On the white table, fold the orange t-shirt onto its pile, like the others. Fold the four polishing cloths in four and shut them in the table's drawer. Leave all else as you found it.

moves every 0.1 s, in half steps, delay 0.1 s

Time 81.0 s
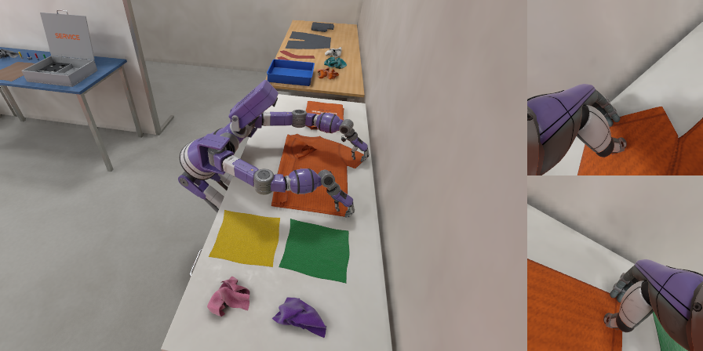C542 R601789508503600499592497461029t515525624i521569626m504569625r488570622e502745511 L645790615504600499407504536029t515475624i521431625m504431625r488430622e556748659

Lt501496500i500502500m500501500r500505500
R502508499 Lt501491498i500505499m500503499
Lt501493498i500504499r500504500
Lt500496499i500502500m500502500r500503500
Lt500501501
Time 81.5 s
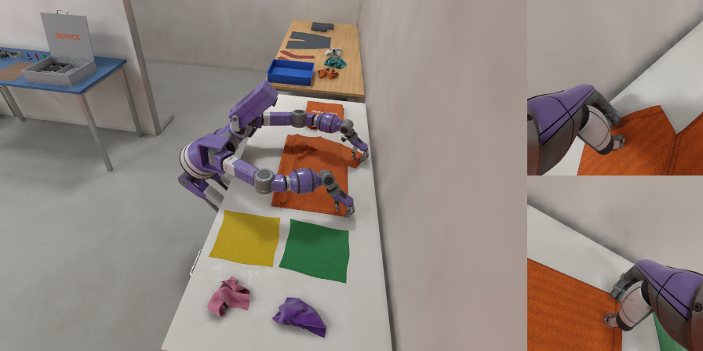C542 R601789508503600499592497461029t515525625i521569626m504569625r488570622e502745512 L645790615503600499407503536020t515469623i521435624m504433624r488436622e556748659

Lt500503501i500499501m500499501
Rt500498500
Rt500504500i500495500m500496500r500495500 Lt500497500i500502500m500502500r500501500
R497508499t500505500i500494500m500495500r500494500 L498508501t501485496i500509498m500505499
R496510500i500494500m500495500 L496508501t503473490i500516495m500509497r500501500
R496510500t500506500i500494500m500495500r500494500 L496508501t504470486i499518493m500510496r500502500
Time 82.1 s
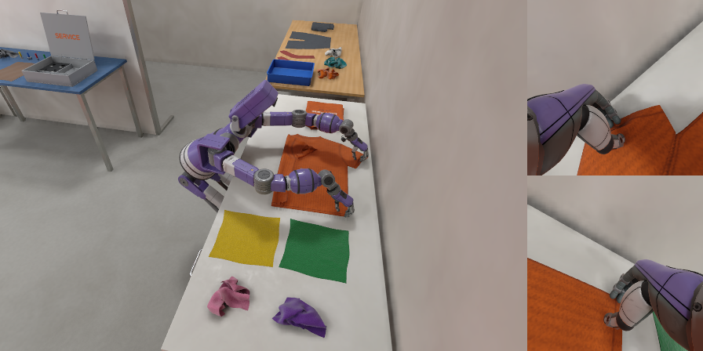C542 R600789508503600499592497461023t515527625i521564626m504565625r488565622e501745511 L645790615504600499407504536010t516462622i521439624m504436624r488438622e555748660

R496508500t500505500i500494500m500495500r500494500 L496508501t503479490i499513495m500509497r500503500
R496508500t500505500i500494500m500495500r500494500 L496508500i499514495r500504500
R496510500t500506500i500493500m500494500r500494500 L494508502t503482491i500515495m501505499
R496510500t500506500i500493500m500494500r500494500 L494510502t503481490i500517494m501506499r500503500
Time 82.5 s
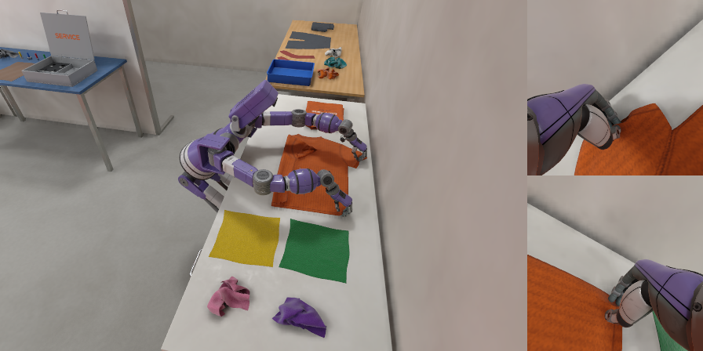C542 R599789509503600499592497461012t515532625i521558626m504560626r488558622e500745510 L644790615504600499407504536000t515453619i520441624m504443622r488441622e555748662

R496508500t500506500i500493500m500494500r500494500 L494510502i500518493m501506498r500503500
R496510500t500506500i500493499m500494500r500494499 Lt503480490m500507498r500503500
R496510500t500507499i500493498m500494499r500494499 L494512500t503480489i499519492
R496510500t499508499m500494499r500495500 L494512500r500502500
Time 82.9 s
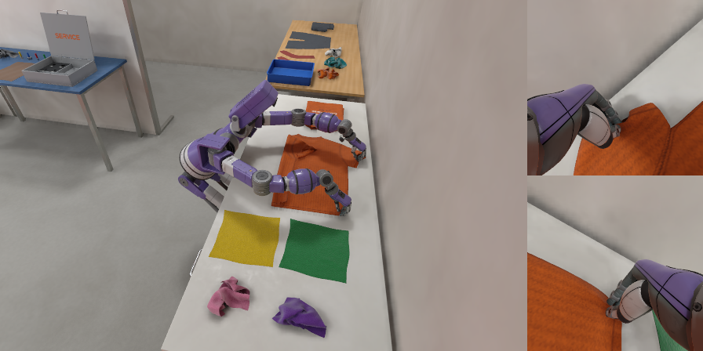C542 R599789509504600499592496461001t516537625i521552626m504553626r488551622e499745509 L643790616504600499407504536000t516452619i521442624m504444623r488445622e555748664

R496510500t500506498i499495498m500498498 L494510500t503480489i499520492m500507497
Rt501520493i498487495m500494497
Rt503533484i497479490m501490494 Lt504479489
Rt505540479i497475488m501487494 Lm501507498r500501500
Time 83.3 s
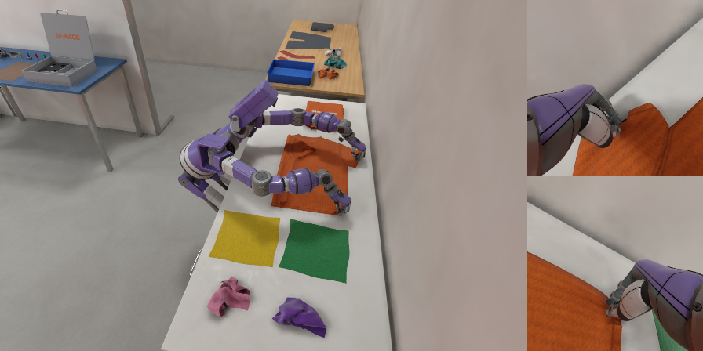C542 R598789509504600499592496461000t515537625i521552626m504552626r488547622e499745509 L642790616504600499407504536000t516452619i524443625m504446623r488446622e555748665

hold
R499510498 Lt503478488i496520492r500502500
Lm501507497
hold
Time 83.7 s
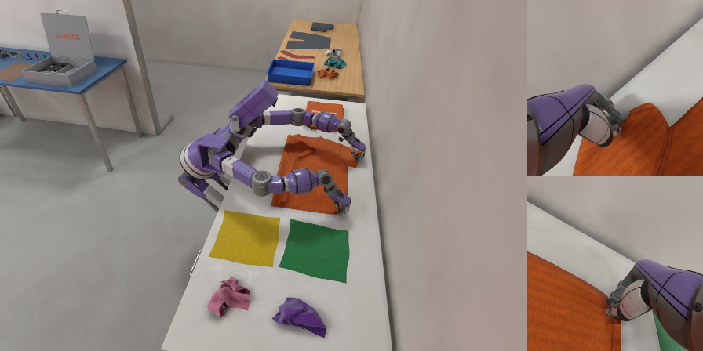C542 R598789509504600499592496461000t516538625i522552626m503551626r488547622e499745508 L642790616504600499407504536000t517452620i528445625m504447624r488448622e555748665

Rt505540479 Lt502477487i491515493m500508496r500501500
hold
L500510500i491516493
Li494518492r500501500
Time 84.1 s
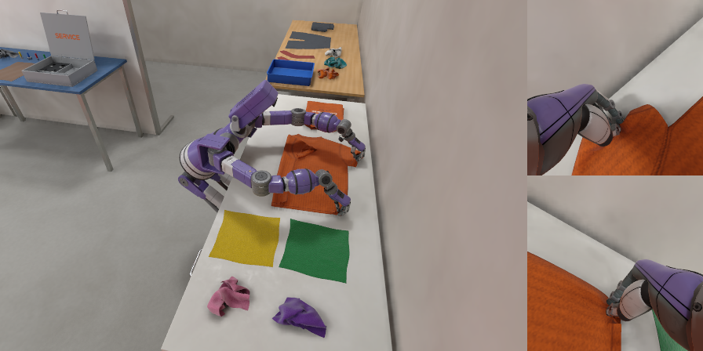C542 R598789509504600499592496461000t516538625i522552626m503551626r488547622e499745508 L642790615504600499407504536000t515451620i525445625m503447624r488449622e555748665

R499508498 L501508504i496519491
R497506499500500500500 L500500504i500521491
R495500498 L495490504500498500500
R493494498499500498500 L489474500499500498500
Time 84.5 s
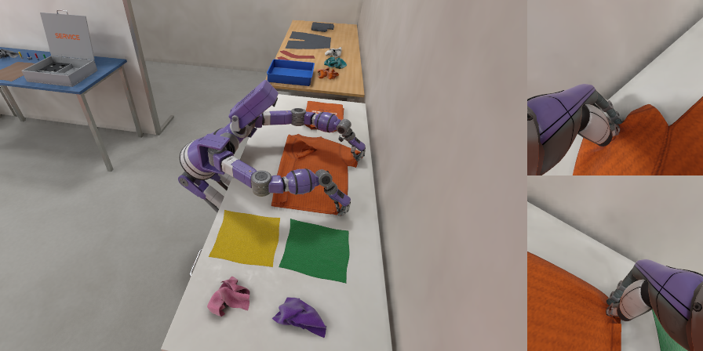C542 R598789509504600499592496462000t516538625i522552626m503551626r488547622e498745508 L642790616504600499407504536000t515451620i525444625m503446624r488449622e555748666

R493486498499500496500 L485460501500500496500t504477487m502509495
R492482501499500496500 L482454504500500496500
R490480502499502496500 L481450505499500496500
R488482502500502496500 L477452506499500496500m500510495r500501500
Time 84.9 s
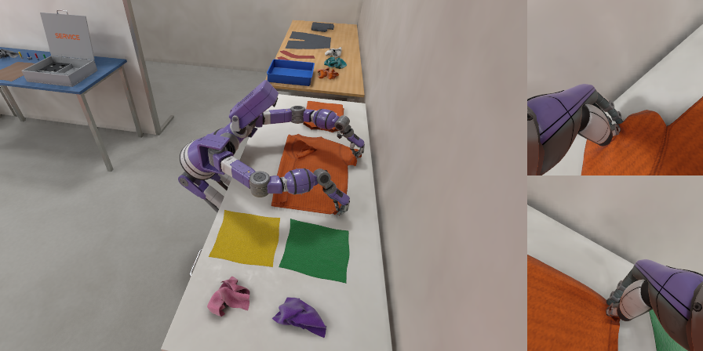C542 R596786509506600498592493461000t516538625i522552626m503551626r488547622e496744505 L639781617507600499407506536000t515451620i525445625m505445625r488449622e554745671

R487482500500500494500 L474456503500500496500
R487484500498500494500 L470458505500500494500
R485486501497500492500 L466458506499500492500
R484488502499500492500 L462458507497500491500e482484545
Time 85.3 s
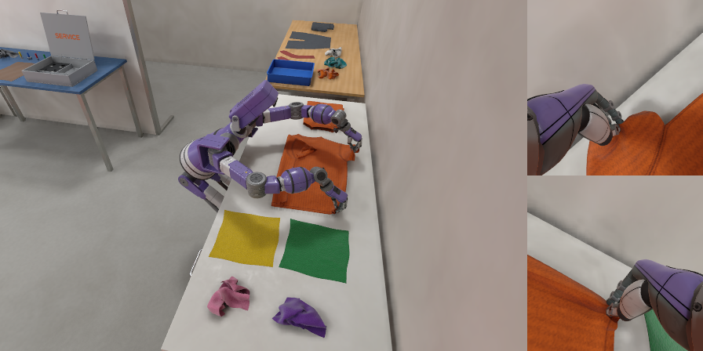C542 R594783509511599497591489461000t515538625i522552626m503551626r488547622e492743502 L633772618511599499407511535000t515451620i525445625m503446625r488450622e551742679

R482488502499500492500 L460462506497500492500
R480490503498500490500 L457466510499500492500
R480490503498500490500 L457472510499500492500
R480494503499500492500 L454476508497500492500
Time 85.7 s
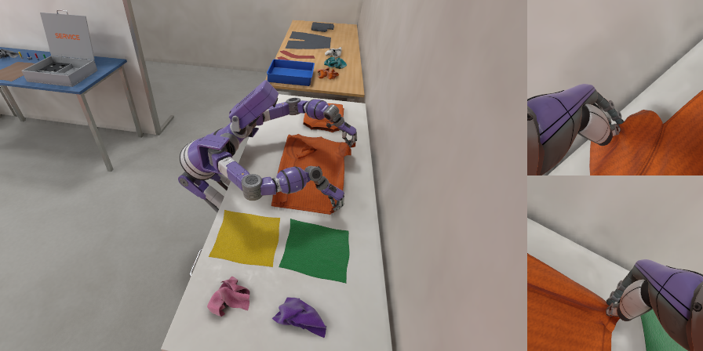C542 R590780510518598496590482461000t515538625i522552626m503551626r488547622e486743498 L625764619518598497408518535000t515451620i525445625m503446625r488450622e547740687

R480494503499500492500 L454478508497500492500
R480496503498500490500 L454482508498500490500
R478496504498500490500 L452484509498500490500
R476496505498500490500 L448488510499500492500
